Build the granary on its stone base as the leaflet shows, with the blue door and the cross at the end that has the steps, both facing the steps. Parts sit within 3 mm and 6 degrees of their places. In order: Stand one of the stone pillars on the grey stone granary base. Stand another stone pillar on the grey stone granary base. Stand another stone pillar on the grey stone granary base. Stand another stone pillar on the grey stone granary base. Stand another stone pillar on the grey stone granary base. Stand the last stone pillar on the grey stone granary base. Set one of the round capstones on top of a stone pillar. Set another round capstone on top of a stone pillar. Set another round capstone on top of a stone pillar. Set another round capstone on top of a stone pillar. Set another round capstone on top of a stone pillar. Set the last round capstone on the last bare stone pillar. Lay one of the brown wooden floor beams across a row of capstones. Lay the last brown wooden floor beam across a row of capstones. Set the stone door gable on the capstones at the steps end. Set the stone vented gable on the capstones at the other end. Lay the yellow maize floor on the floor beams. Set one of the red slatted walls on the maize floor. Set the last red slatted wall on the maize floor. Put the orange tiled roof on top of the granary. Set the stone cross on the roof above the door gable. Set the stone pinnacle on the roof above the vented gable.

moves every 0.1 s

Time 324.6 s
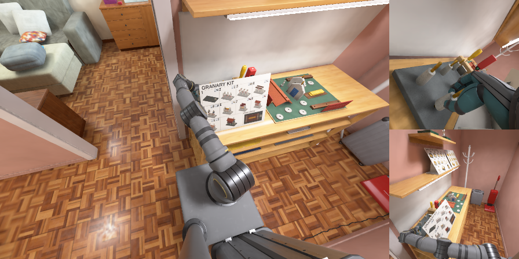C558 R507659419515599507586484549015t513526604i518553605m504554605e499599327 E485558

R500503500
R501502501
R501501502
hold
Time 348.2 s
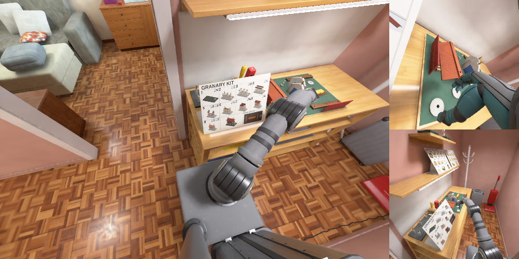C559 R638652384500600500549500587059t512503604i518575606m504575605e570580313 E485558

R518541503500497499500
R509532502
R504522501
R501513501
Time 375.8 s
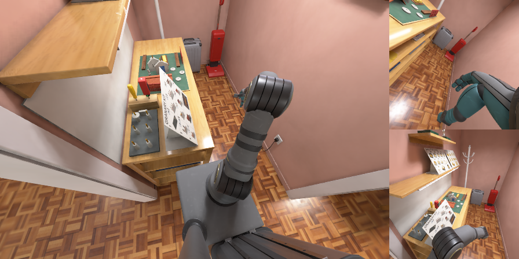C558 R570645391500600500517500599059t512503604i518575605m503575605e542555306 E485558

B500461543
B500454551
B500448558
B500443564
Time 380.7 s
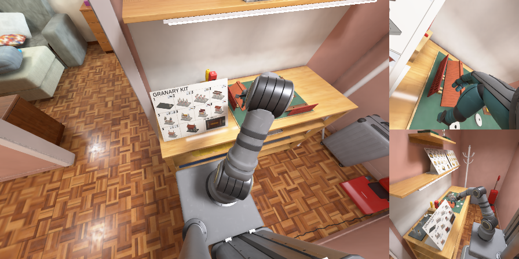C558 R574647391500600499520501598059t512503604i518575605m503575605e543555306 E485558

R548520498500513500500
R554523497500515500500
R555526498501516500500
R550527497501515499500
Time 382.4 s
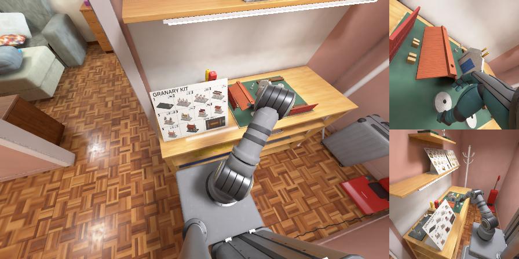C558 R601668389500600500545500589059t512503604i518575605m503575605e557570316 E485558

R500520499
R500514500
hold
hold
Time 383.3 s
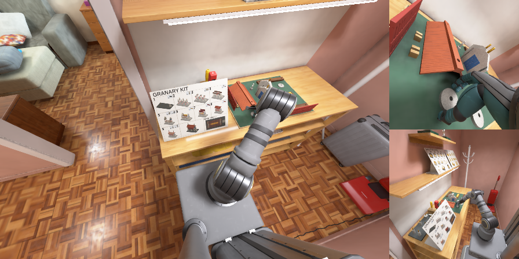C558 R601673389501600500546499589054t513505604i518571605m503572605e560573316 E485558

Rt500505500i500495500m500495500
Rt500505500i500495500m500495500
Rt500505500i500495500m500495500
Rt500505500i500495500m500495500
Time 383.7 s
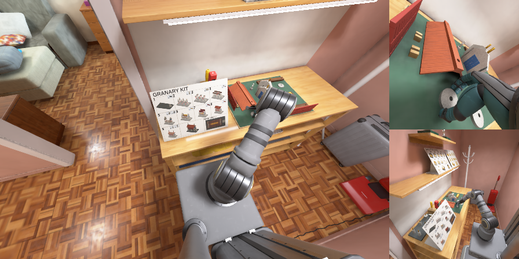C558 R601673389501600500546499589045t513509604i518568605m504566605e560573316 E485558

Rt500505500i500495500m500495500
Ri500495500m500500501
Rt500499500i500495500m500501500
Rt500501500i500499500m500499500
Rt500505499i500497499m500497499
Rt500511499i500494499m500496499
R499500499t501514499i500492499m500495499
R499490500t501513499
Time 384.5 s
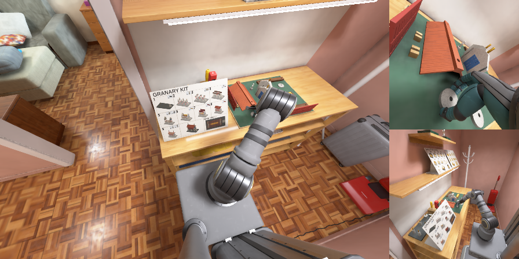C558 R601673389501600500546500589040t513511604i518564605m503564605e560573316 E485558

R498478500500498500500t501513499i499492499m500494499
R490463498500493500500t500511499i499493499
R480454495500487500500t500509499i499494499m500495499
R468453492500481500500
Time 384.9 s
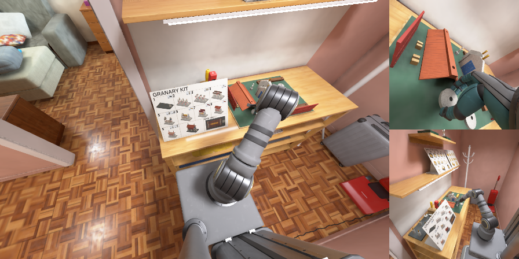C559 R599664389501600500540499591040t513512605i518564605m503564605e557567313 E485558

R460457490500477500500t500511499
R457462488500475501500t500512498i500493499
R456467488499475500500t500514498i500492499
R456470488499475500500m501495499e488480477
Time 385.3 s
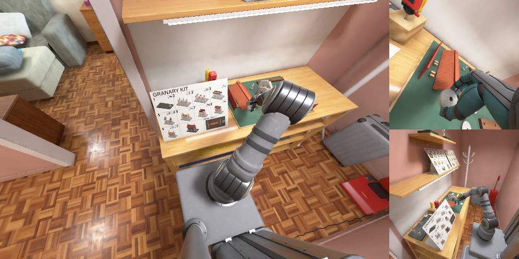C558 R588653386501600501520499598039t513512605i518564605m503564605e555558303 E485558

R457473489499474500500e487483480
R458474490500474501500
R459475490500474501500
R460476490500474501500
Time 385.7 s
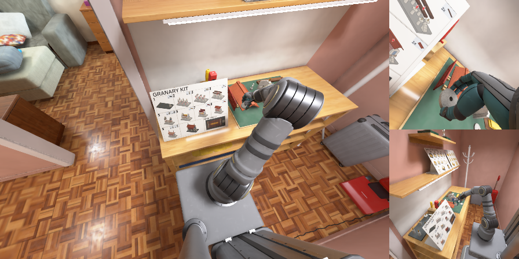C558 R574644382501600501492500600039t513512605i518564605m504564605e551553297 E485558

R460477490499474501500
R461478490499474500500
R460480490499475500500
R460481490499475500500
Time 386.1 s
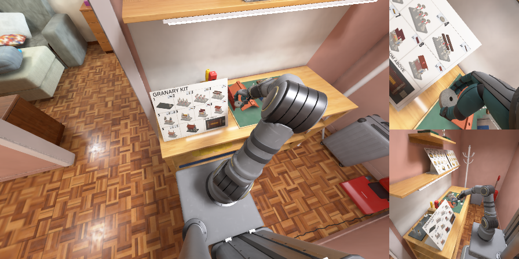C558 R560636379501600500461500592039t513512605i518564605m504564605e548550293 E485558

R460482490500475501500
R460482490500474501500
R459484490500474501500
R458484490499474501500
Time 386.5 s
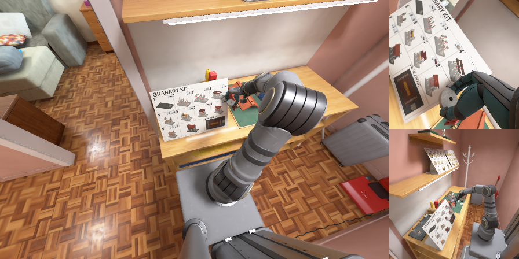C558 R547630375501600501437500578039t513512605i518564605m504564605e544548290 E485558

R457485490499475500500t501511499i499493499m500495499
R455486489499475500500t501513499
R453487489500475500500t501509499i500495499m500496499
R451487488500475501500
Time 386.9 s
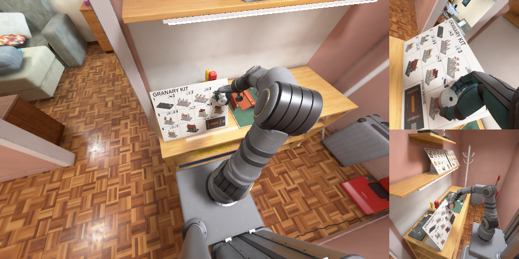C558 R533626372501600500418500558040t513512605i518564605m504564605e541547289 E485558

R449487487500475501500
R447486487500475500500
R445486486499476500500
R447487487499478500500
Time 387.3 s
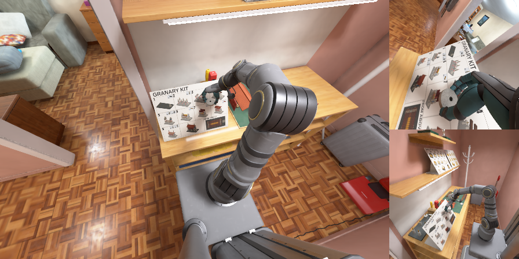C558 R517621367501600501406500533040t513511605i518564605m504564605e538546289 E485558

R453488488499482500500
R468492492500488501500
hold
R494498498
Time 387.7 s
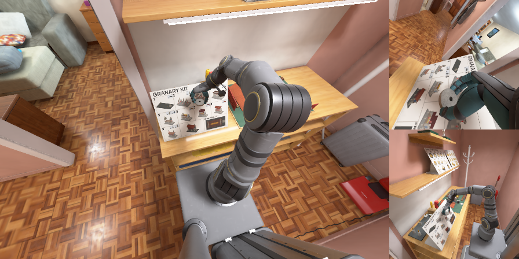C558 R505619364500600500402500518040t513511605i518564605m504564605e536546289 E485558

hold
hold
R500500501
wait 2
B499502498
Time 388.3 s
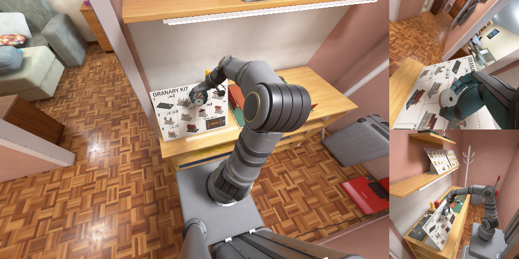C558 R504618364500600500402500517040t513511605i518564605m504564605e536546289 E485558

B498507492
B495516483
B492525474
B490533465
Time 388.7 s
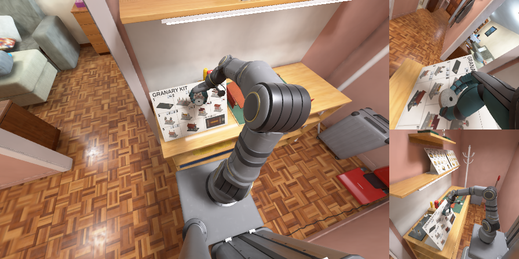C559 R504619364499600500402499517040t513511605i518564605m504564605e535546289 E485558

B488541457
B486548449
B484554442
B483560437
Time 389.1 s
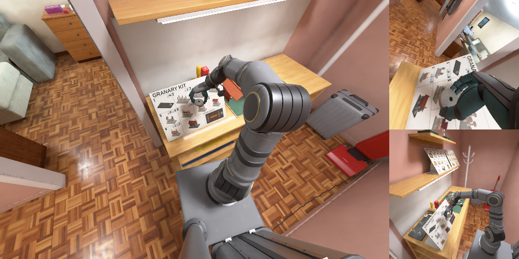C558 R504618364499600500402499517040t513511605i518564605m504564605e538546291 E485558

B482565432
B482568429
B481569427
B481570425
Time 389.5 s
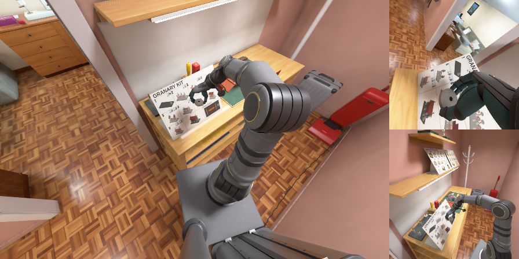C558 R504618364500600500402500517040t513511605i518564605m504564605e538546291 E485558

B481571425
B482570427
B482567430
B483563433
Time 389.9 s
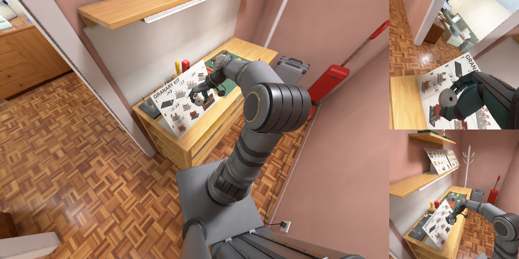C558 R504618364500600500402500517040t513511605i518564605m504564605e538546291 E485558

R501500501 B484558438
B485553444
B486546451
B488539459
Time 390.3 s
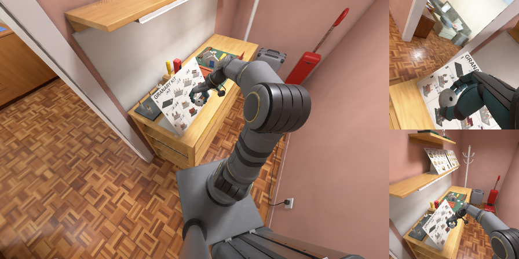C558 R504618364500600500402500517040t513511605i518564605m504564605e538546291 E485558

B491531467
B493523476
B496514485
B498506493
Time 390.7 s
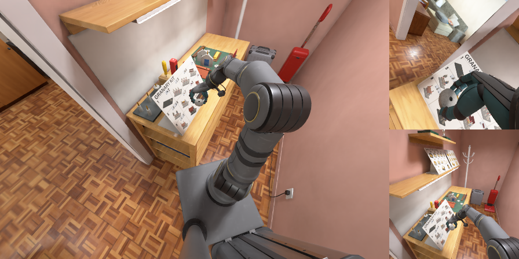C558 R504618364500600500402500517040t513511605i518564605m504564605e537546289 E485558

B500507492
B502515483
Rt499510499 B504526470
B506536458
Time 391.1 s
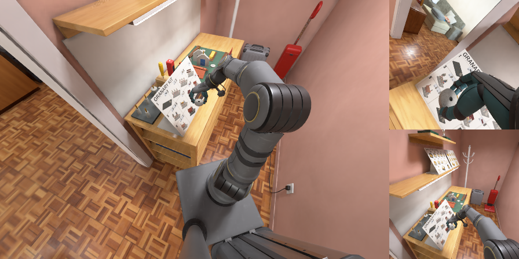C558 R504618364499600500402499517040t513511605i518564605m504564605e537546289 E485558

B508546448
B510554439
B512560431
B513565425
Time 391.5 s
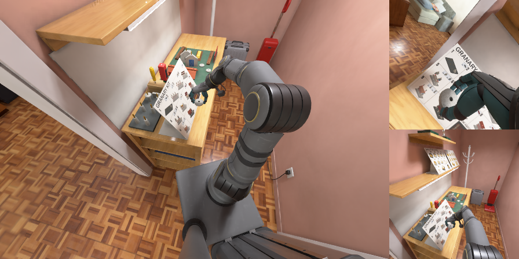C558 R504618364500600500402499517040t512511605i518564605m504564605e538546290 E485558

B514568422
B514569420
B514568421
B513566424
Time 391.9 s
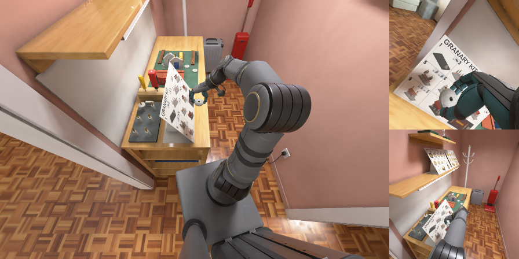C558 R504618364500600500402500517040t512511605i518564605m504564605e539546290 E485558

B512562429
B510556435
B509548444
Rt501510499 B507540454
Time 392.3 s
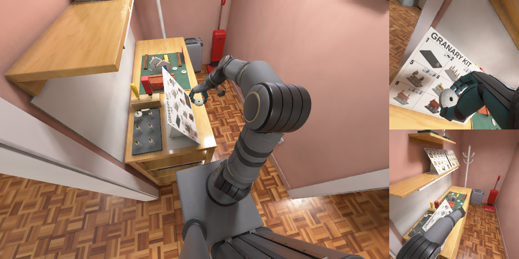C558 R504618364500600500402500517040t512511605i518564605m504564605e538546290 E485558

B505530465
B503520477
B501509490
hold
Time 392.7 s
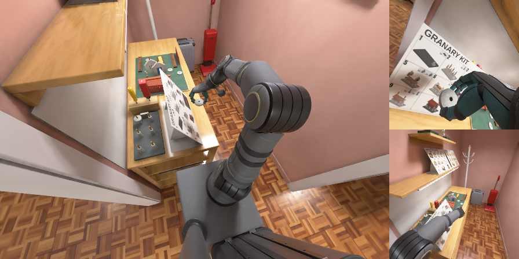C558 R505618364500600500402500517040t513511605i518564605m504564605e537546289 E485558

hold
hold
hold
R490489502500503500500
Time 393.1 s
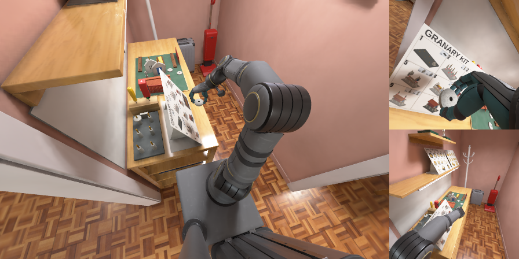C558 R504618364500600500402500517040t513511605i518564605m504564605e536546289 E485558

R479477503500507500500
R465463505500512500500
R457455505500517500500
R452450506500520500500
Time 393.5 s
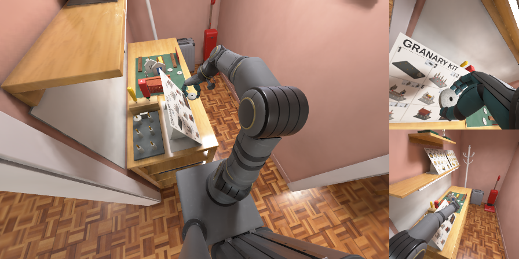C558 R494607365500600500405500530040t513511605i518564605m504564605e533545286 E485558

R450448506500523501500
R448449507500524501500
R446454507500525501500
R443466508500525501500
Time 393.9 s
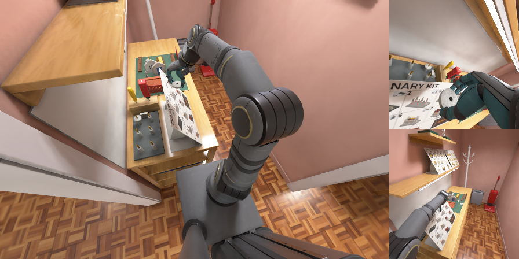C558 R477592368501600500416501554040t513511605i518564605m504564605e529544283 E485558

R440481508500526501500
R441501508501526501500
R443519507501526501500t502512498i499494499m500495499
R449534506501526501500t502513498i499493499
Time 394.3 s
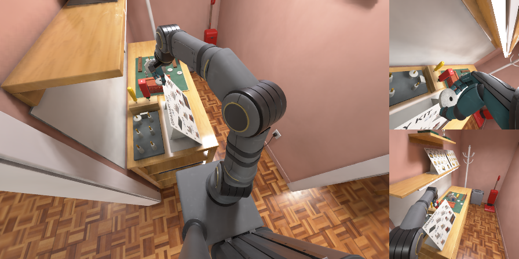C558 R461591369500600499432501573040t513512605i518564605m504564605e526546289 E485558

R454544506501526501500t501514498i499492499m500494499
R458550506501526501500t500513498
R460554505501526501500
R460557505501525500500
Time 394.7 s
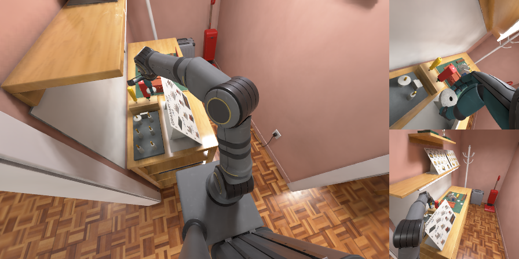C558 R445608371499600500458500591039t514512604i518564605m503563606e518549296 E485558

R460560505500525500500
R462563505500525500500
R465565505501524500500
R472564504501521500500
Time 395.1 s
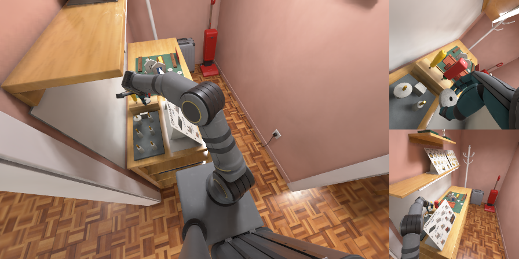C558 R433627373499600499483501599039t514512604i518564605m503563606e504558303 E485558

R480560503501518500500
R488551502501513500500
R495541501500509500500
R498529501500505500500
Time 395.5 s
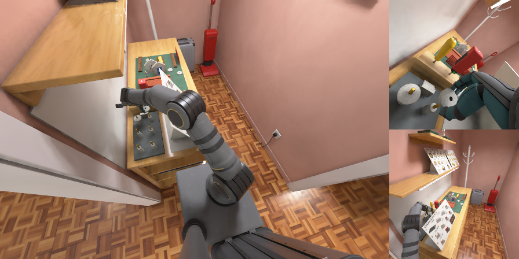C558 R428643373499600500498500600039t514512604i518564605m503563606e494568306 E485558

R501519501t498509499i500495499m501496499
R501510500
R501505500
R501502500
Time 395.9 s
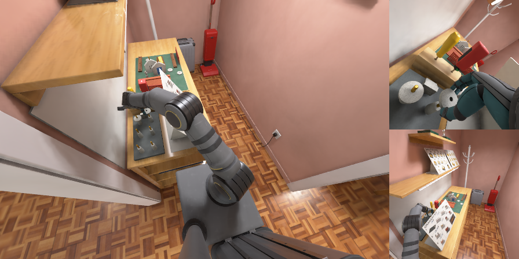C558 R428647373499600500499500600040t512511604i518564605m504564606e492570307 E485558

hold
hold
R501500500
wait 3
R502499501t501510499
hold
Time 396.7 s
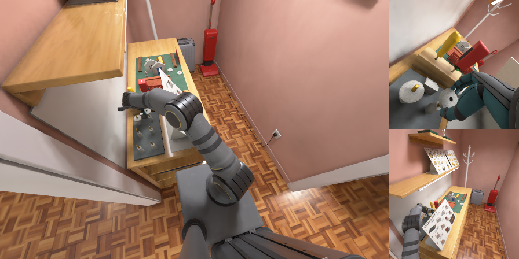C558 R428647373499600500499500600040t512511604i518564605m504564606e492570307 E485558

R503499501
hold
hold
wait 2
R501500500501500499500
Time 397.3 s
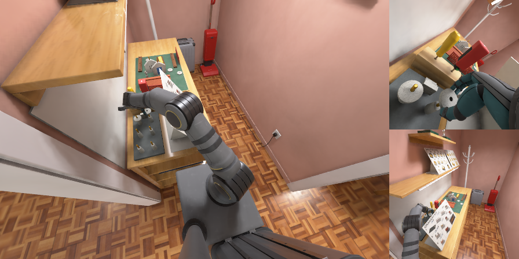C558 R429647373499600500499500600040t513511604i518564605m504564606e492570307 E485558

R501500499501500496500
R501501499501500495500
R501502499
R502503500
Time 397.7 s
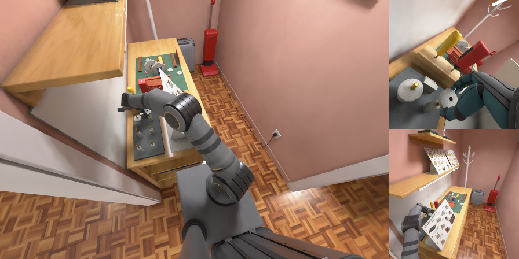C558 R429647373504600501499499600040t513511604i518564605m504564606e491571307 E485558

R501504500
R501504500
R501504500
R501504500
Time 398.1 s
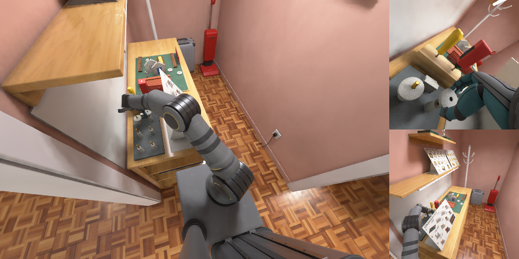C558 R429649373504600501499499600040t513511604i518564605m504564606e491571307 E485558

R501505500e502502503
R501506500
R501506500
R501506501
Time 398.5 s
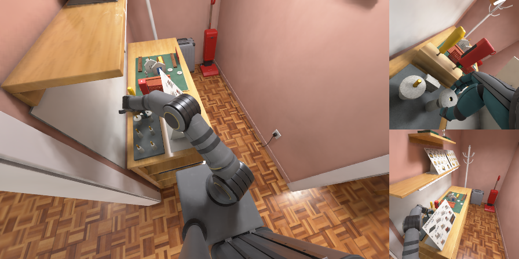C558 R429651373504600501499499600040t513511604i518564605m504564606e491572308 E485558

R501506501
R501506501t502510499
R501507501
R501507500
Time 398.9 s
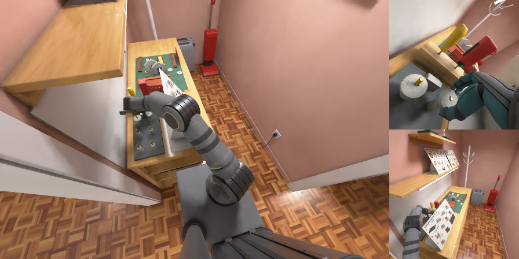C558 R429653373504600501499499600040t514511605i518564605m504564606e490573308 E485558

R501506500
R501506500
R501506500
R501506501
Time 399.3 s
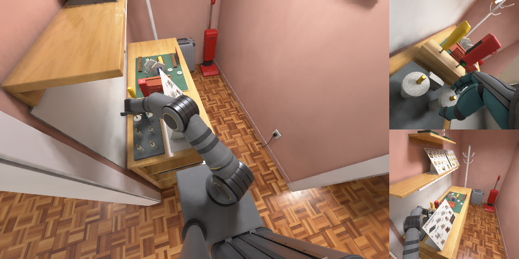C558 R429655373504600501499499600040t514511605i518564605m504564606e490574308 E485558

R501506501
R501506500
R501507500t499510499
R501506500
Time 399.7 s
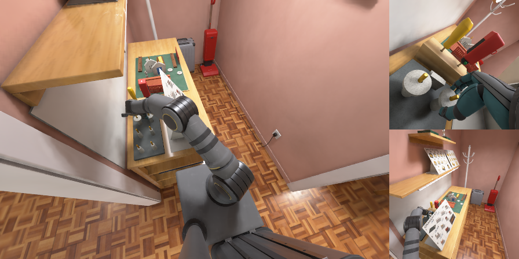C558 R429657373504600501499499600040t514511605i518564605m504563606e489575309 E485558

hold
hold
Rt500512498i499494499m500495498
Rt500513498i499493499
Rt500514498
R501499501
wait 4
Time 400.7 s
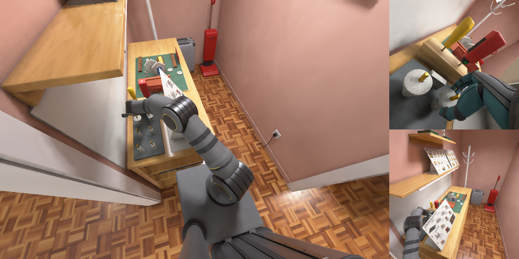C558 R429658373504600501499499600039t513512604i517564605m504563605e489575309 E485558

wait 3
Rt499513498i500493499
Rt500506500i500497500m500498500
Rt500499500i500501500m500501500
hold
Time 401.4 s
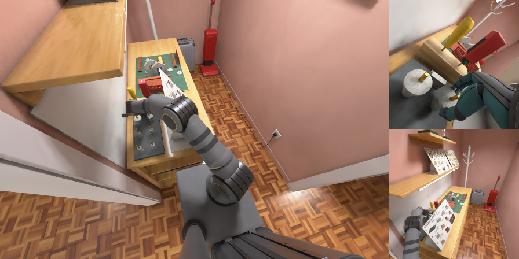C558 R429658373504600501499499600042t513510604i518564605m504564605e489575309 E485558

Rt500499500i500502500m500502500
Rt500498500i500502500m500502500
Rt500497500i500504500m500504500
Rt500492500i500509500m500509500
Rt500494500m500509500
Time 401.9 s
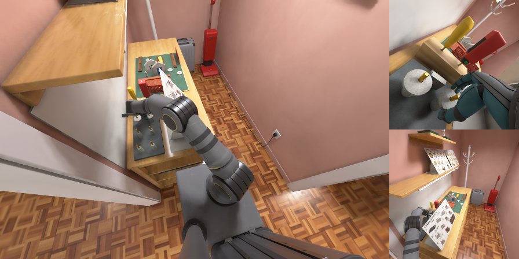C558 R429658373504600501499499600053t513505604i518571605m504571605e489575309 E485558

Rt500497500i500506500
hold
R501493500
R501484500
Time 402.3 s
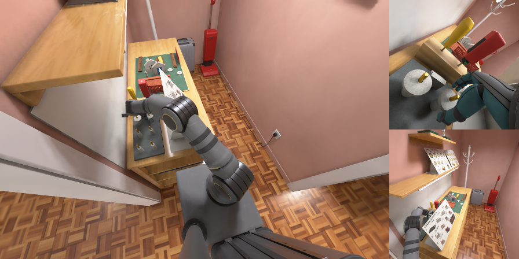C558 R429657373504600501499499600059t513503604i518575605m504575605e489575309 E485558

R504470500500497501500
R507457500500493501500
R512445501500488501500
R518438502500485500500
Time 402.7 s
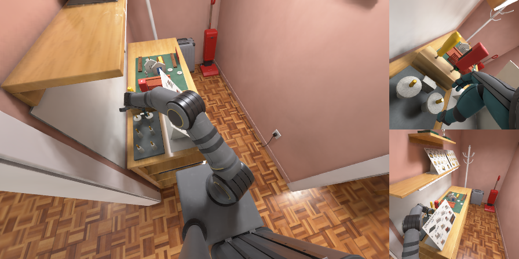C558 R430646373503600501493499600059t513503604i518575605m504575605e494568307 E485558

R523435502500482500500
R527435503500480500500
R530435503499479500500
R532436503499478500500
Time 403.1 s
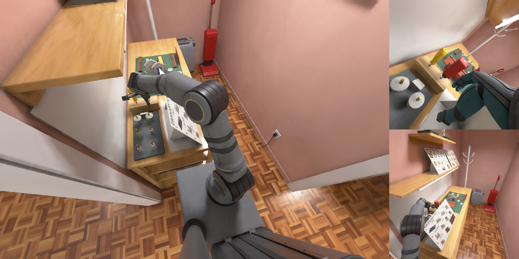C558 R439623374503600502470499595059t513503604i518575605m504575605e506557303 E485558

R534437504499478500500
R536438504500478501500
R540442504500479501500
R543447504499480501500
